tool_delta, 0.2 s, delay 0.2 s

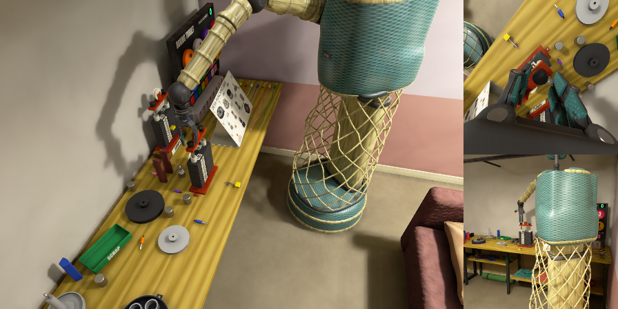R -246 856 1017, 0 100 0, -98 0 -21, 43. Base. Camera 1194, -5 69 72, 100 7 0

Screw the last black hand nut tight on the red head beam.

R500500518 B500500500
